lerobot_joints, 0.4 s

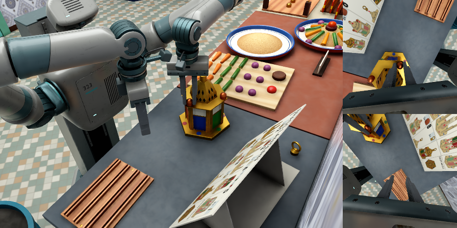R joints 145 26 -114 106 -42 83 12, 467 -96 240, 0 0 -100, 82 -58 0, 42. L joints 126 37 -97 123 -57 88 28, 434 141 151, 0 0 -100, -82 -57 0, 22. Torso joints 487. Base. Camera 939 -449 794, -53 52 -67, 75 66 -8
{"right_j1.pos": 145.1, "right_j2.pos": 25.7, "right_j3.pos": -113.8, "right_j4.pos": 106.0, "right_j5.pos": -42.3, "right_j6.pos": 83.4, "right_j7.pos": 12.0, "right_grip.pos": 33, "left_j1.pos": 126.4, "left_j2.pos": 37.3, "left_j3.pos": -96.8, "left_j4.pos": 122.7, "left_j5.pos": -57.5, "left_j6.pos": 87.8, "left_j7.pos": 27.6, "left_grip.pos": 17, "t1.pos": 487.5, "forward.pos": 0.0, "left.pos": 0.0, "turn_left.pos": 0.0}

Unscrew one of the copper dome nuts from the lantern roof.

{"right_j1.pos": 145.1, "right_j2.pos": 25.7, "right_j3.pos": -113.8, "right_j4.pos": 106.1, "right_j5.pos": -42.3, "right_j6.pos": 83.3, "right_j7.pos": 12.0, "right_grip.pos": 33, "left_j1.pos": 120.9, "left_j2.pos": 37.4, "left_j3.pos": -89.8, "left_j4.pos": 122.6, "left_j5.pos": -59.0, "left_j6.pos": 92.5, "left_j7.pos": -7.9, "left_grip.pos": 25, "t1.pos": 487.7, "forward.pos": -0.1, "left.pos": 0.1, "turn_left.pos": 0.0}
